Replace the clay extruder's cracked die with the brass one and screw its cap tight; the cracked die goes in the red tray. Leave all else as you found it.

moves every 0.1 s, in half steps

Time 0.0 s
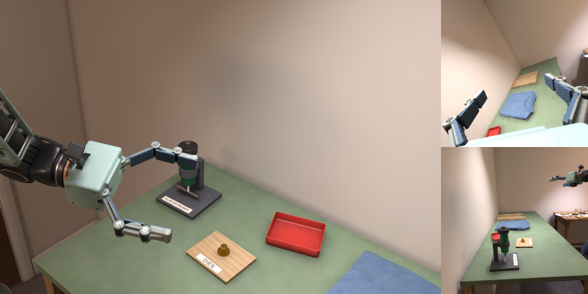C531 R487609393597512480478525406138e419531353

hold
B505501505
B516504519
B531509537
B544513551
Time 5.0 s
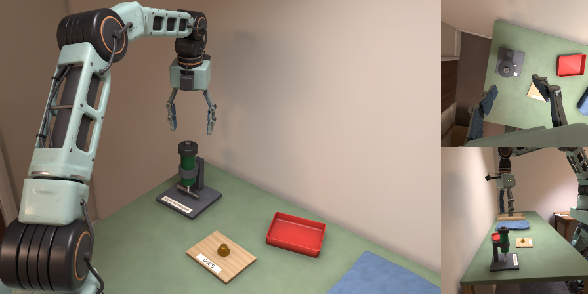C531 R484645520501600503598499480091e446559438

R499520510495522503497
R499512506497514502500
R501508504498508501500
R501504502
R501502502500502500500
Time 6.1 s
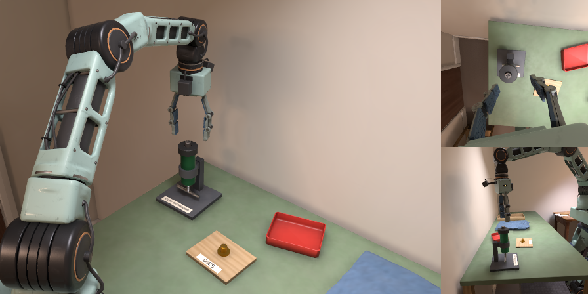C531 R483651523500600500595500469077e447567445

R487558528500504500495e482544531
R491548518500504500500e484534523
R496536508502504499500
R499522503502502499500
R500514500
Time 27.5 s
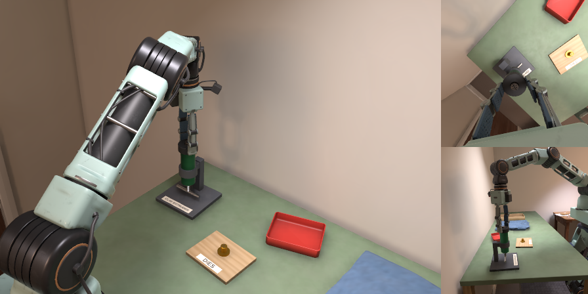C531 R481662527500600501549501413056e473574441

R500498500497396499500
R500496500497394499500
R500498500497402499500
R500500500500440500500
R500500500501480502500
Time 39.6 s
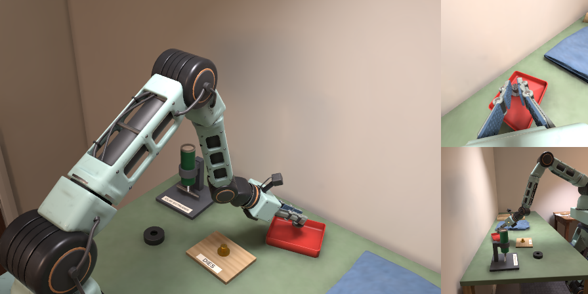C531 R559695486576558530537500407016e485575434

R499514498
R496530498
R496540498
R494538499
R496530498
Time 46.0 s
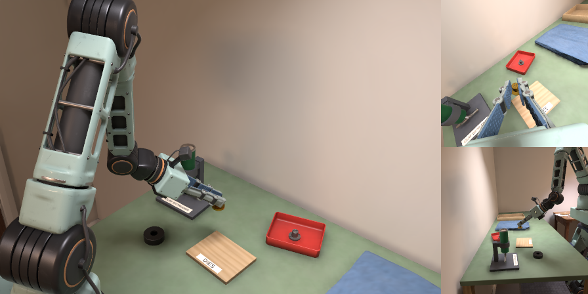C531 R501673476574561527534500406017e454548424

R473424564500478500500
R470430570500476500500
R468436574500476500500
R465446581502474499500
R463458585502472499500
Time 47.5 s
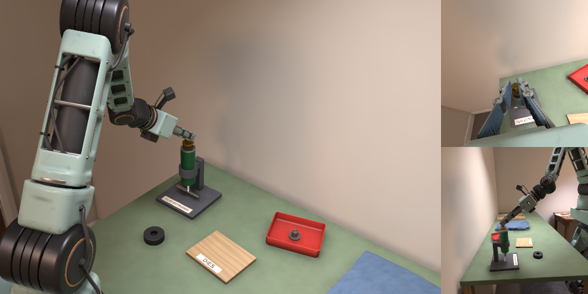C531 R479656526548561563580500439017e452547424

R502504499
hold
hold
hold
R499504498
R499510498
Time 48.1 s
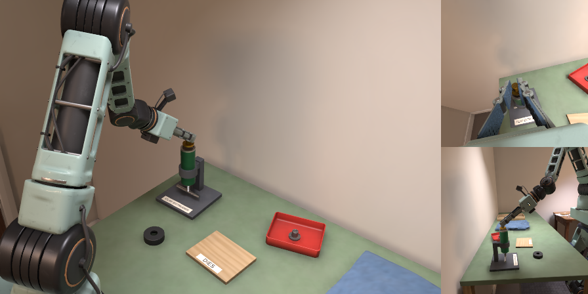C531 R480657526548561563579500439017e452548424

R500512500
R501510502
R499506503
R496506501
R496506498
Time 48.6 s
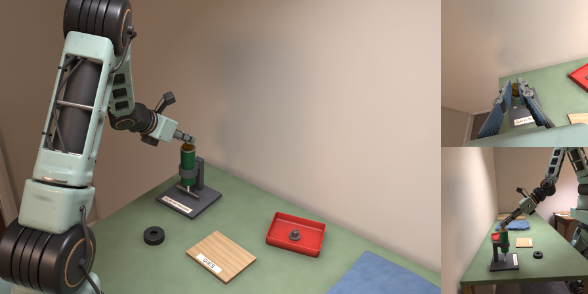C531 R480658526549560563579500439017e452549426

R497506495
R501506494
R505506497
R504506502
R503506505
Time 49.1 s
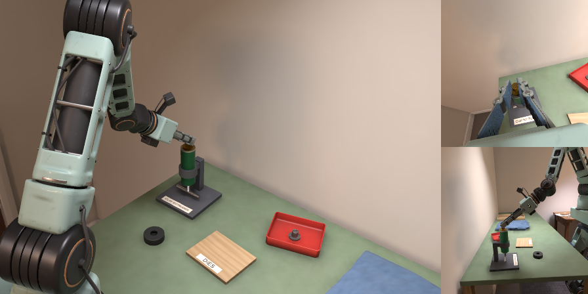C531 R480659525548561563579500439017e453549425

R501508504
R501510502
hold
R501510502
hold
hold
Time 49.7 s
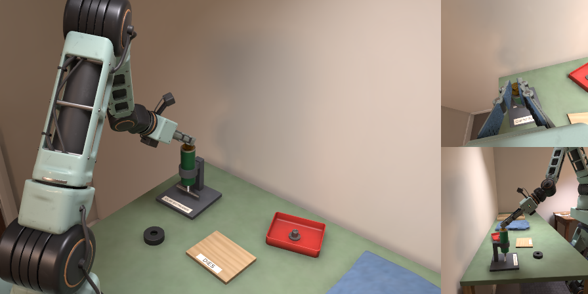C531 R479659525549560563579500439017e453549426

R502506503
R503506505
R502504506
R499506506
R498506504
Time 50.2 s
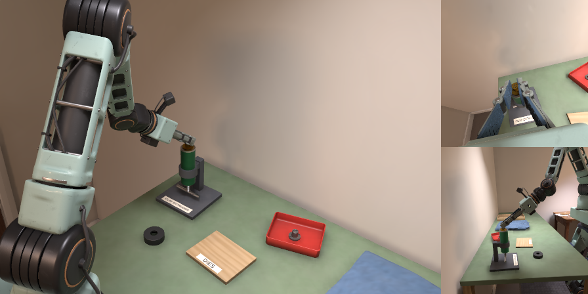C531 R479659525549561563579499439017e452549426

R497506502
R498504501
R499504498
R502504499
hold
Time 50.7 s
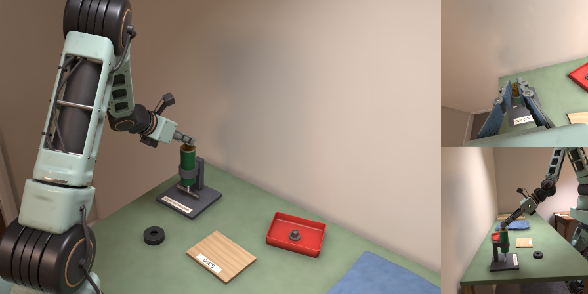C531 R479659525548561563579500439017e452549425

R504504502
R505504504
hold
R503504505
R503506505
R502508503
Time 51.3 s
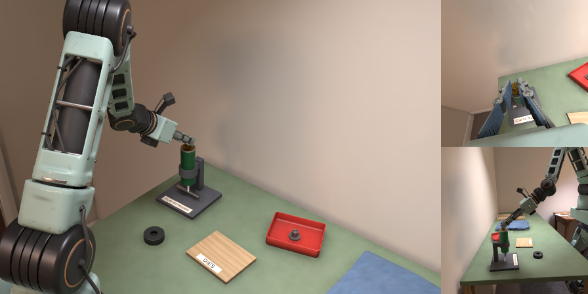C531 R479659525548561563579500439017e452549426

hold
hold
R503506505
R506504508
R503504508
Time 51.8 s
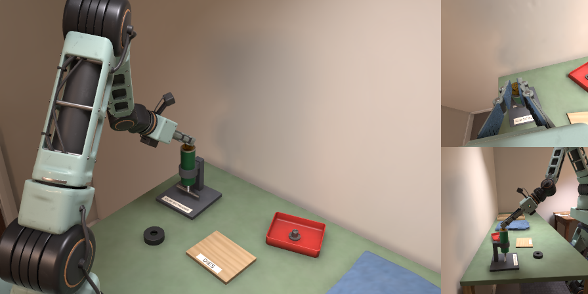C531 R479659525548561563579500439017e452549426

R500504507
R497504507
R497504502
R498504501
R499504498
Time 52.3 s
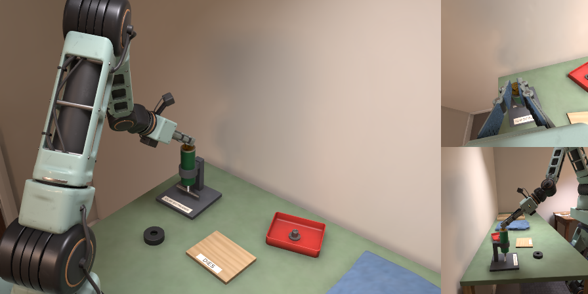C531 R479659525549561563579499439017e452549426

R502504499
R506502498
R508500502
R508500504
R506500506
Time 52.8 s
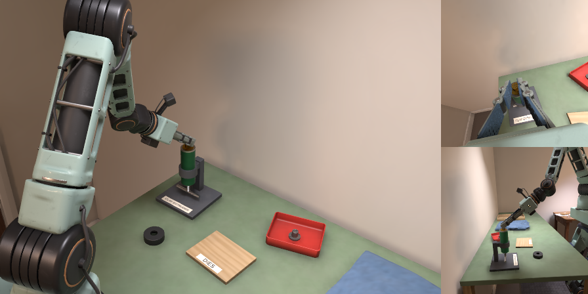C531 R479659525548562563580500439017e453549425

R504500507502500499500
R503502505
R502504503
hold
hold
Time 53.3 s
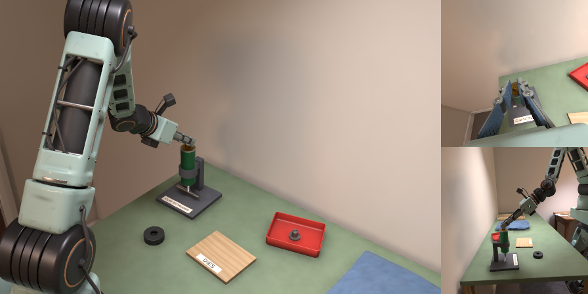C531 R479660525548561563580500440017e453549426

R501500502500500500500
hold
hold
hold
R501500502500500500517
hold
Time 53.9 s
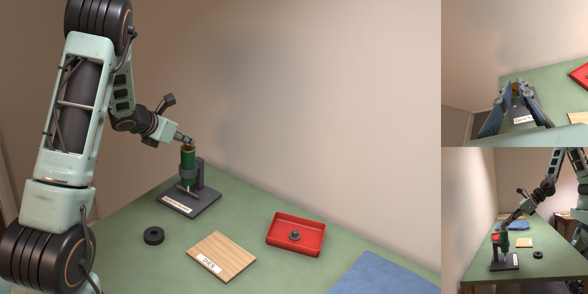C531 R480660525548561563580500440017e453549425

hold
hold
hold
hold
R499480498500500500503
R497462495498500501510
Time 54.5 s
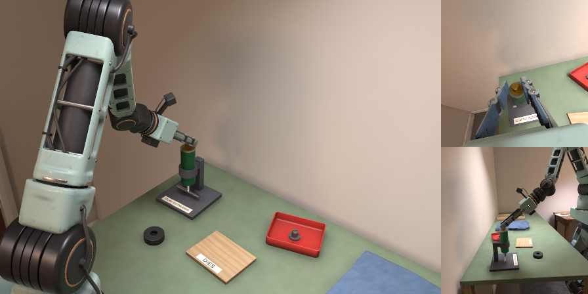C531 R480658525548561563580500440034e452548424

R485458469491496508500
R472466439484494515508
R467478421478492522500
R462494417475490524505
R460504418472490523500
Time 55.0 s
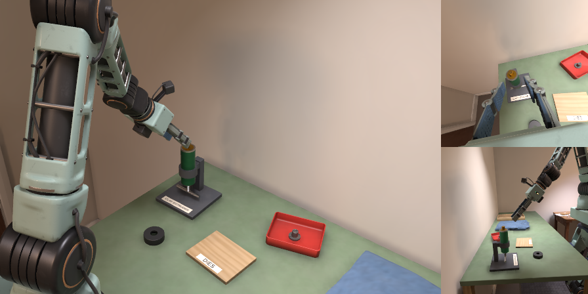C531 R472650509534576555583503444054e449537406

R456512416471492522506
R460524421471492522500
R464540428468490521507
R469560439467490519500
R474578450466490518505
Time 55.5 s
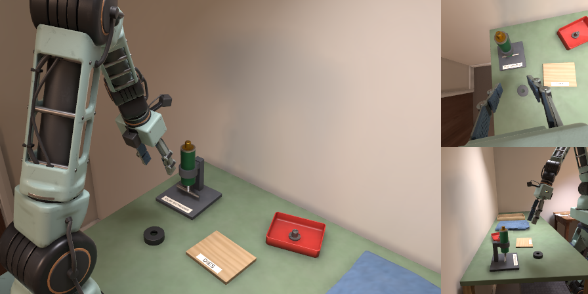C531 R462658489515593535587505451067e454535399

R481592464468492517500
R490602478470494513504
R495604489475494509500
R498600494478494507503
R498584497483496504500
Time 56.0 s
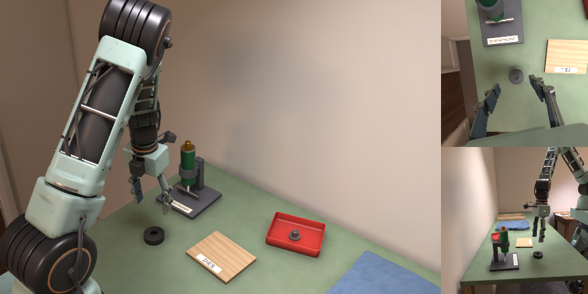C531 R459682484503599512589503455077e469550419

R499570496485498503500
R499548498491498501500
R499532498494498502500
R499518498
R500512500
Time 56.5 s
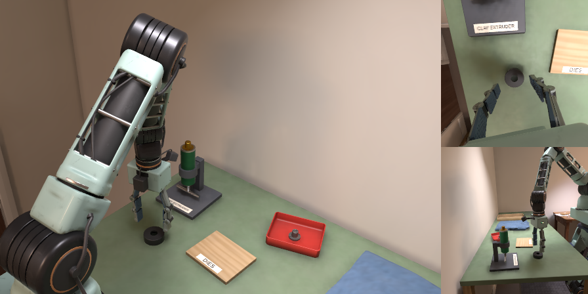C531 R459698483500600501590500457078e473560429

R500506500500500500500
hold
hold
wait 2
R501502502
hold
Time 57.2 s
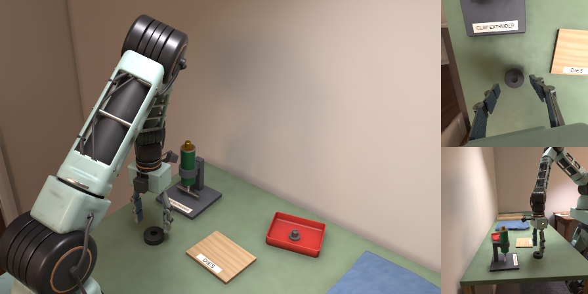C531 R459699483500600501590500457078e474560430

hold
hold
R501520502500500500496
R501540502500500500492
R501544502
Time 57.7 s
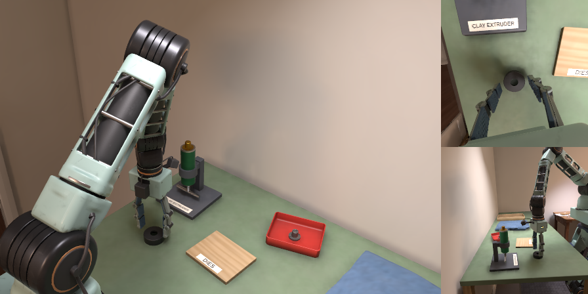C531 R460705484500600500590500457070e474563432

R498536501
R500524500
R500514500
hold
R500502500
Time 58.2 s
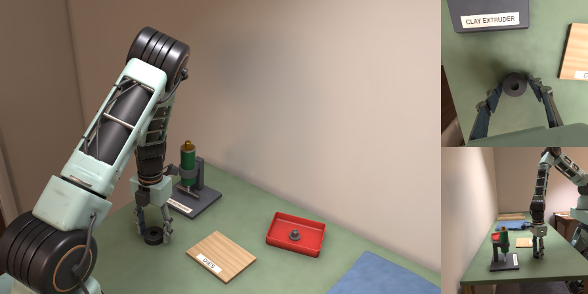C531 R459709484500600501590500457070e474567436

R500500500500498500476
hold
hold
hold
hold
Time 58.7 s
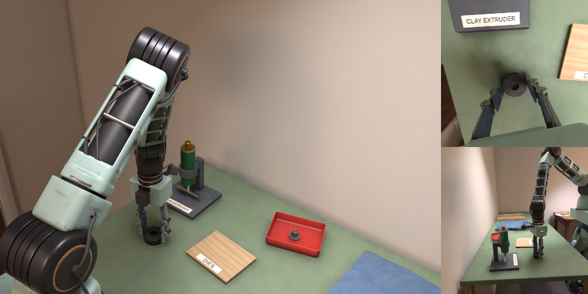C531 R459709484500600500591500458057e474567436

hold
hold
hold
R500480500
R500456500
R500430500500498500500
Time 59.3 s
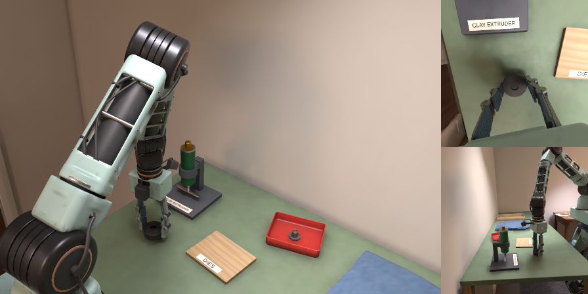C531 R459703484500600501591500458056e474564433

R500414500
R500404500498496501500
R500400500
R499398503498496501500
R501398504498496501500
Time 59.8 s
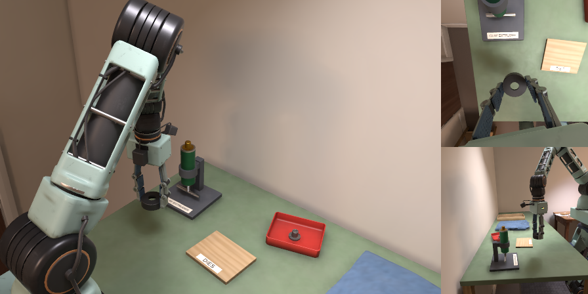C531 R459676484500600501592500461056e473551418

R506400513498496501500
R512404526498494501500
R519414543498494501500
R527424559500492500500
R536444572499492498500
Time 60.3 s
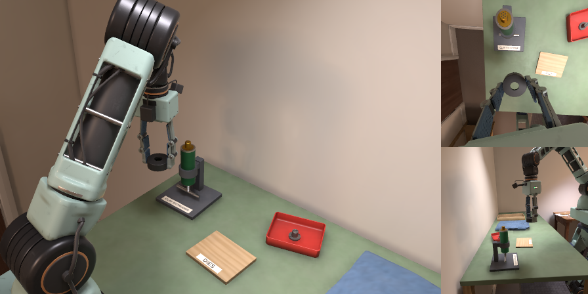C531 R465651494500600500594500467056e472547413

R542464585499492498500
R545484593500490500500
R546496594502490499500
R545506590502492499500
R541512588502492499500
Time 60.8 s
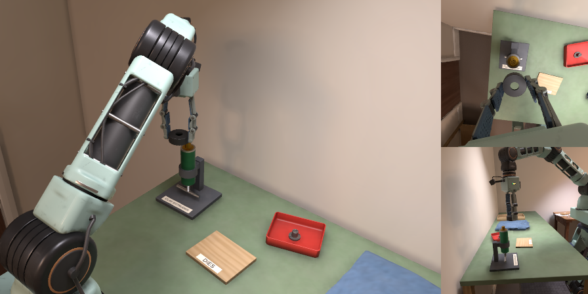C531 R477648519499600499597500475056e476563430

R535524571502492499500
R524536551502494499500
R512536526503496498500
R504530509
R501518502502498499500
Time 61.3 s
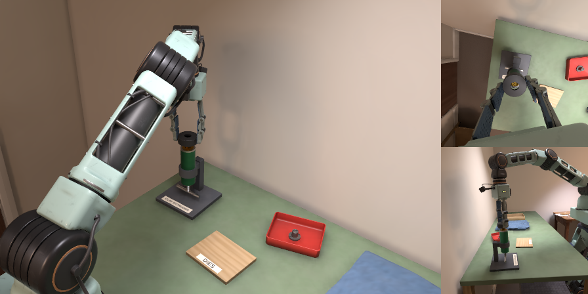C531 R481656528500600500598500480056e476575441

R501512502
R500510500
hold
R500502500
hold
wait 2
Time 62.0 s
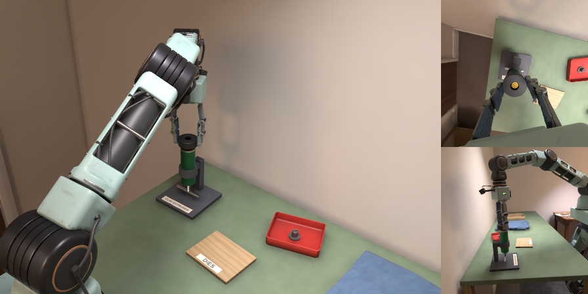C531 R481658528500600500598500480056e476576441

R499506498
R501512497
R502514499
R501510502
R498506501
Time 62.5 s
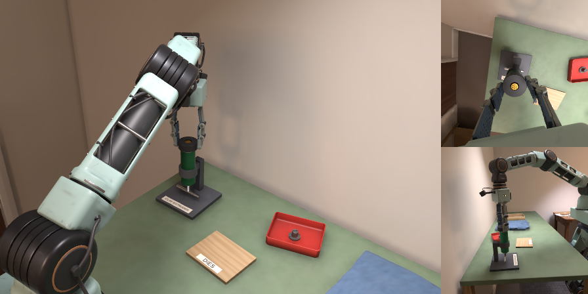C531 R481660528500600500598500480056e477577441

R496504501
R496504498
R499506496
R502504496
R506506498
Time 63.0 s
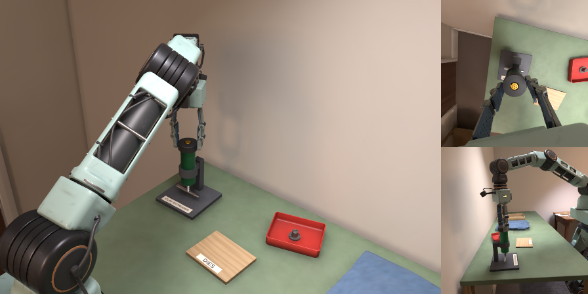C531 R481661527500600500598500480056e477576441

R502502503
R501500504
R499504503
R500506500
R500508500
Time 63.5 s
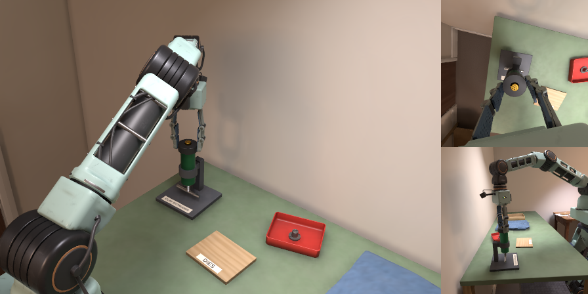C531 R481662528500600500598500480056e477577441

R500506500
hold
hold
R500504500500544500500
R500504500500590500500
R500504500502604499500
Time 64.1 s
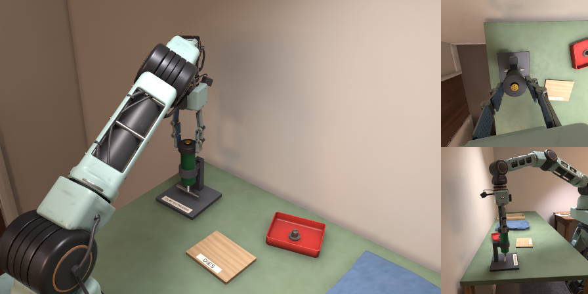C531 R481662528500600500586500449056e476576441

R500502500502604499500
R500502500502606499500
R500502500500606500500
R500502500500606500500
R498502501501606497500
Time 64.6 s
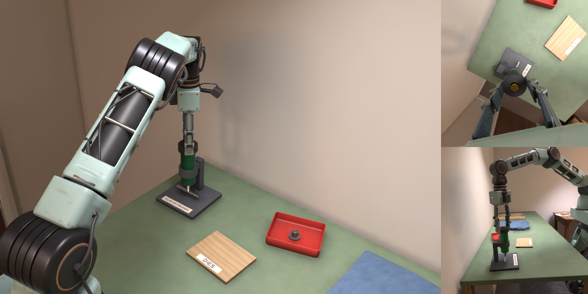C531 R481663527500600500513500401056e471574442

R498502501501606497500
R498502501502604499500
R498500501502604499500
R498500501502604499500
R499500503502606499500
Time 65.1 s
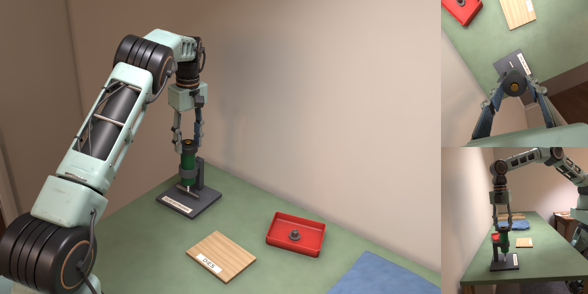C531 R481663527500600500417499444056e466572443

R499500503501604497500
R501500502501604497500
R501500502502604496500
R501500502502604496500
R501500502501606497500
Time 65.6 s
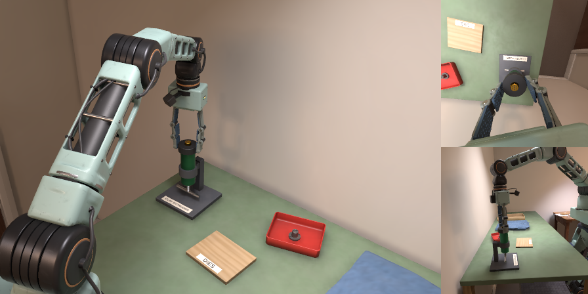C531 R481663527499600500408499540056e460571445

R501500502499606496500
R501500502499604496500
R501500502499604496500
R501500502499606496500
R501500502499604498500
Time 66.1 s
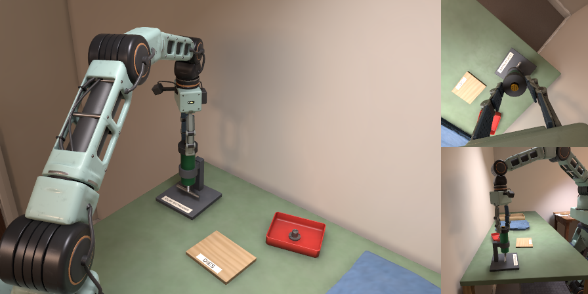C531 R481663527499600501485499599056e455571446

R501500502499604498500
R501500502499606498500
R503500501499606498500
R503500501499606498500
R502500499499604498500
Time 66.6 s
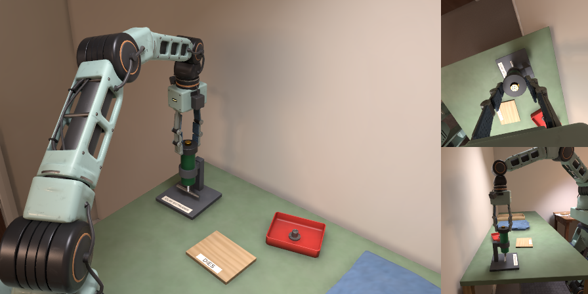C531 R481663527500600501576500566056e449572448

R500498500499604498500
R500498500499606498500
R500498500499606498500
R500498500499598498500
R500498500499560498500
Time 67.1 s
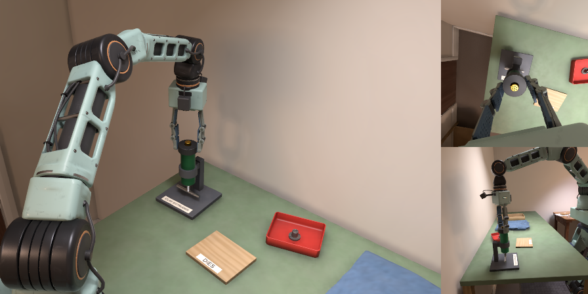C531 R481663528500600500598500482056e445575450

R500498500502520499500
hold
R500498500499500498500
hold
hold
